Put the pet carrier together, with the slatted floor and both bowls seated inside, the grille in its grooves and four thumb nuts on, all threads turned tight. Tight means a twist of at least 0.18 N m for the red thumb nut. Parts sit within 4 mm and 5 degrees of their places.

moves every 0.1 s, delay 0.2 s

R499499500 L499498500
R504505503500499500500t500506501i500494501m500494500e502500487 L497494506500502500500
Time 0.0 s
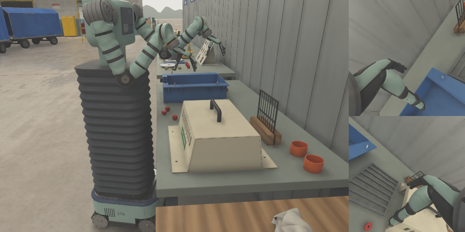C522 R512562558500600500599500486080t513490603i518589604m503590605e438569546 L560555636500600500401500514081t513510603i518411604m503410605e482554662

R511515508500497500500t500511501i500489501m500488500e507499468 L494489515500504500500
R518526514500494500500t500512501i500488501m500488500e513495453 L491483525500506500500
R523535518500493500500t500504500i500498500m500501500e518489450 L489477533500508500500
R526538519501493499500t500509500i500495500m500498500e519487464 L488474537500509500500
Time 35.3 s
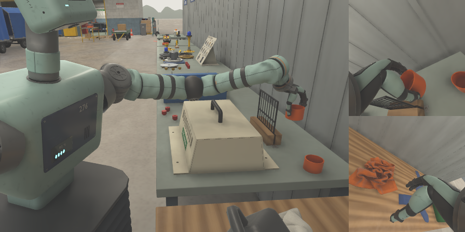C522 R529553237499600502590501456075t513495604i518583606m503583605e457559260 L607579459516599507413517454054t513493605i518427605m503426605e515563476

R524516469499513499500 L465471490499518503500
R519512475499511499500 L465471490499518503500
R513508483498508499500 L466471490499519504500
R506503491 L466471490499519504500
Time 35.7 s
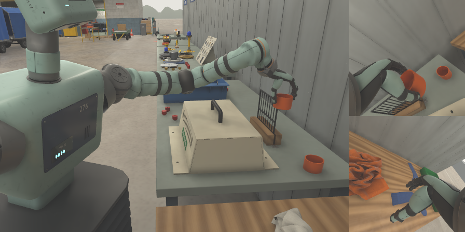C522 R541561223499600502579501439075t513495604i518583606m503583605e465553265 L592567453513599503403513480054t513493605i518427605m503426605e509559487

L466471490499518503500
R498498500 L465470489500518503500
L465470489500519504500
L466471489500519504500
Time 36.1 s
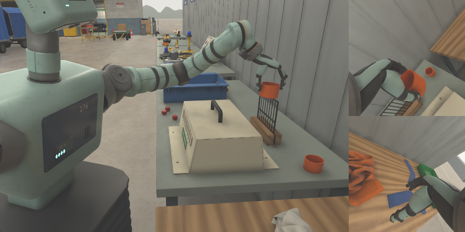C522 R545564218500600500574501433075t513495604i518583606m503583605e469548268 L579556449509600500401509505054t513493605i518427605m503426605e504553493

L467471489500518503500
L467471490500518503500
L468472490500518503500
L474477491500514502500
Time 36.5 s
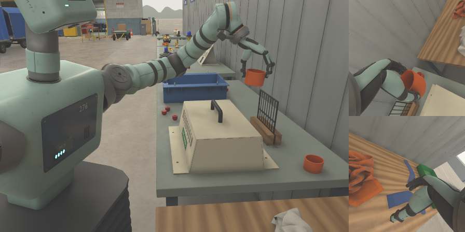C522 R545564218500600500574500433075t513495604i518583606m503583605e469548268 L563543442504600499406504535054t513493605i518427605m503426605e501544496

L481483494500510502500
L489490497500506501500
hold
hold
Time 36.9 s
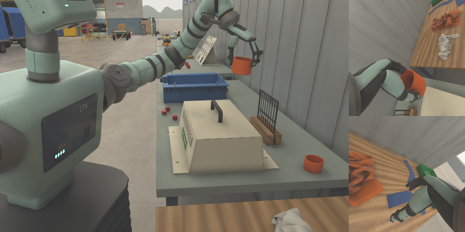C522 R545564218500600500574500433075t513495604i518583606m503583605e469548268 L552534438501600500416501554054t513493605i518427605m503426605e499538496

hold
hold
hold
hold
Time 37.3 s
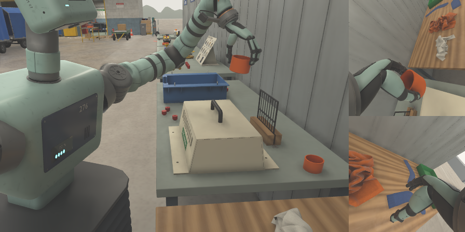C522 R545564218500600500574500433075t513495604i518583606m503583605e469548268 L551533438500600500417501556054t513493605i518427605m503426605e499537496

R497499501 L500499500
hold
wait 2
B500501502
B500506510
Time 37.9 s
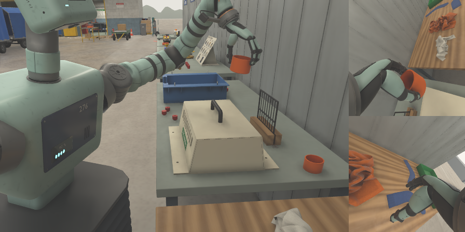C522 R545564218500600500574500433075t513495604i518583606m503583605e468549268 L551533438500600500417501556054t513493605i518427605m503426605e499538496

B500513521
B500519531
R500495507 B501524541
B500530550
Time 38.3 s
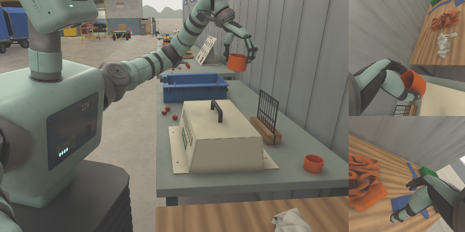C522 R551564224500600501577500436075t513495604i518583606m503583605e473549272 L550532444501600500415500553054t513493605i518427605m503426605e496538502

B500535558
B500539565
B499542570
Lt502482498i499511500 B499544574
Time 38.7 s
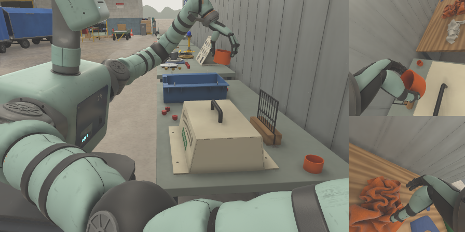C522 R581564266500600500587500450075t513495604i518583606m503583605e493549295 L542533482500600500407500537054t513493605i518427605m503426605e482538525

B499546577
B498546578
B498545576
B499544574
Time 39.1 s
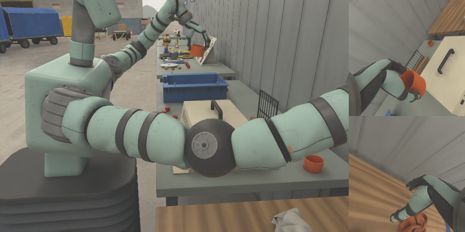C522 R609564328500600500596500471075t513495604i518583606m503583605e516549334 L521533529500600500401501515054t513493605i517427605m503426605e453537556

B500542570
B500539565
B499535558
B499530550
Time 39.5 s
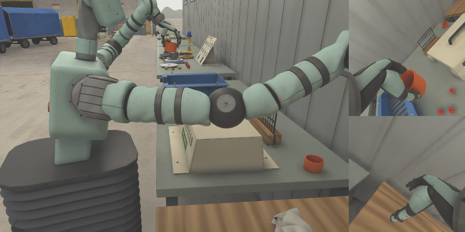C522 R622563392500600500600500493075t513495604i518583606m503583605e530549378 L491533569501600500400501493054t514493605i517427605m503426605e418537580

B500524541
B501518531
B500512521
B500506510
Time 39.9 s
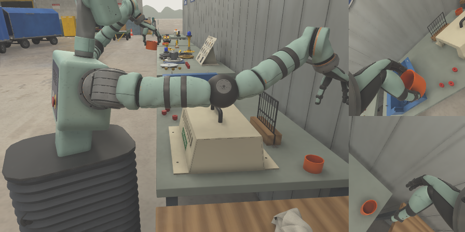C522 R621563434500600500600500508075t513495604i518583606m503583605e533549410 L466533590501600500402501478054t514493605i517427605m503426605e391537591

Lt500482498
hold
hold
hold
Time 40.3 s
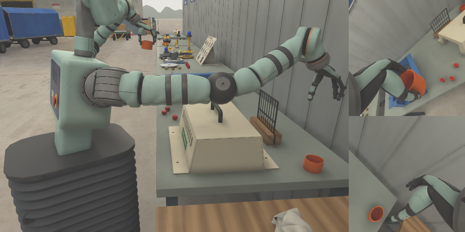C522 R621563442500600500599500511075t513495604i518583606m503583605e534548418 L462533593501600500403501476054t513493605i517427605m503426605e384537593

hold
R497510499
R498524496
R499534494500501500500
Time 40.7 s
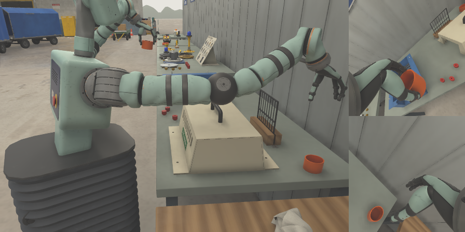C522 R621564442500600500599500511075t513495604i518583606m503583605e534549418 L462533593501600500403501476054t513493605i517427605m503426605e384538593

R499541494
R498545495
R498546494500501500500 Lt499483498m501506500
R498545494
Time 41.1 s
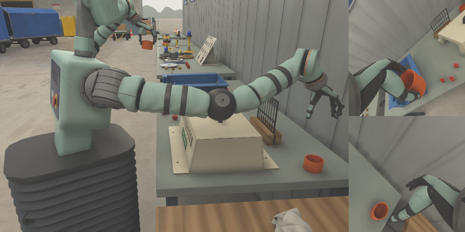C522 R621581440500600500600500510075t513495604i518583606m503583605e532559414 L462533593501600500403501476054t513493605i517427605m503426605e384538593

R498544495
R498539496
R499534497
R499527497500501500500
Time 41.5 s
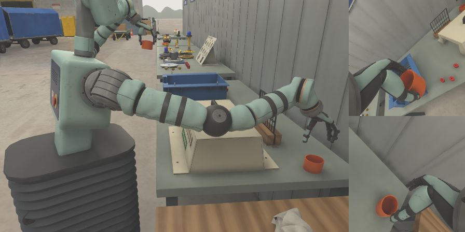C522 R621601438500600500600500509075t513495604i518583606m503583605e530570410 L462533593501600500403501476054t512493604i517427605m503426605e384538593

R498520499
R498510500
Lt502482498
hold
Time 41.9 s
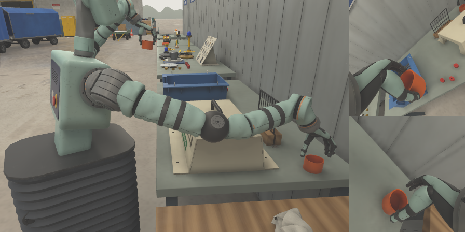C522 R621613437500600500600500508075t513495604i518583606m503583605e528575411 L462533593501600500403501476054t512493604i517427605m503426605e384538593

hold
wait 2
R499498500
hold
hold
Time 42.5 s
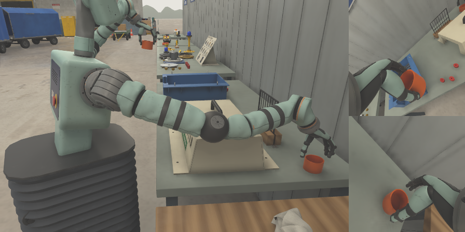C522 R621613437500600500600500508075t513495604i518583606m503583605e528575411 L462533593501600500403501476054t512493604i517427605m503426605e384538593

hold
R498505500
R498512500
R499514499
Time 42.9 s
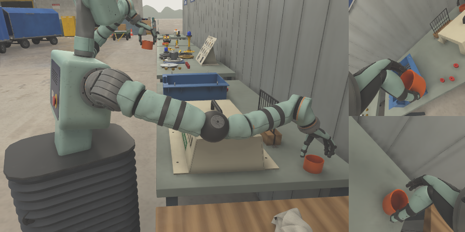C522 R622613437500600500600500508075t513495604i518583606m503583605e528575411 L462533593501600500403501476054t512493604i517427605m503426605e384538593

R499512499
R498507500
hold
hold
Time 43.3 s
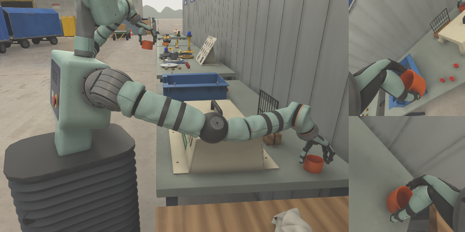C522 R622620437500600500600500508075t513495604i518583606m503583605e528576412 L462533593501600500403501476054t512493604i517427605m503426605e384538593

hold
Rt500506500i500495500m501495500
Rt500511500i500490500m501489500
Rt500512500i500489500m500488500
Rt500507500i500495500m500493500
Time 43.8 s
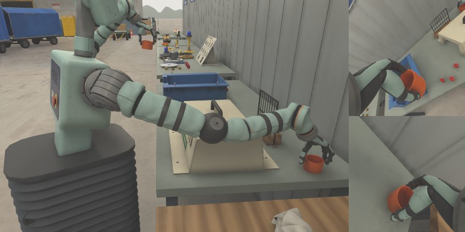C522 R621620437500600500600500508068t513499605i518580606m503580605e528576412 L462533593501600500403501476054t512493604i517427605m503426605e384538593

Rt500504500m500500499 Lt502483498
Rt500511500i500495500m500499500
Rt501517499i500491500m500496499
Rt501515499
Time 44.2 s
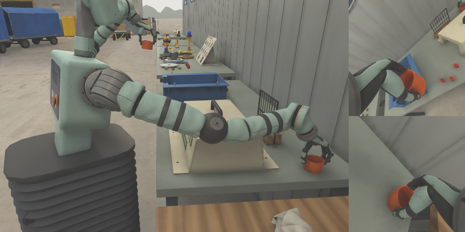C522 R621620437500600500600500508056t513505605i518574606m504574605e528576412 L462533593501600500403501476054t513493604i517427605m503426605e384538593

Rt501516498i499489499m500492499
Ri499488499
hold
hold
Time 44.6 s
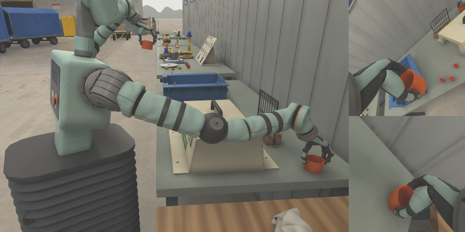C522 R621620437500600500600500508053t513507605i518573606m503574605e528576412 L462533593501600500403501476054t513493604i517427605m503426605e384538593

R498487499
R498475499
R498468500500499500500
R495465502500498500500
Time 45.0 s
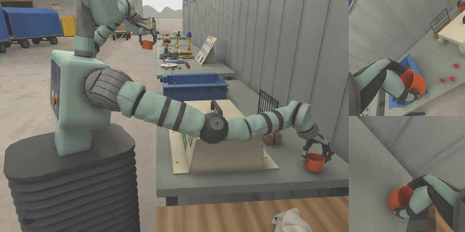C522 R621617437500600500600500508053t513506604i518572605m503573605e528576412 L462533593501600500403501476054t513493604i517427605m503426605e384538593

R485463510500494501500
R473463519500489502500e497502488
R465468525500485502500e496505487
R461474528500483502500e496506492
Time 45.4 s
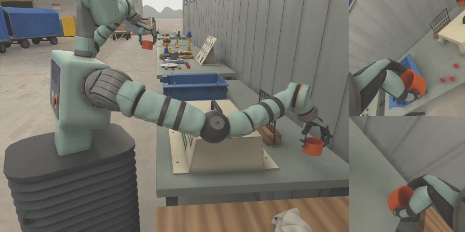C522 R617602440499600500599501515053t513506604i518572605m503573605e528574409 L462533593501600500403501476054t513493604i517427605m503426605e384538593

R460477529500482503500
R459478529499482504500
R459478530499482503500
R459477530500482503500
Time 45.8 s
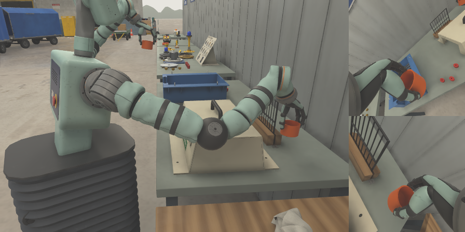C522 R600591452497600498592503540053t513506604i518572605m503573605e526577404 L462533593501600500403501476054t513493604i517427605m503426605e384537593

R459477530499482504500
R459478530499482503500
R459478530499482503500
R459477530499482503500
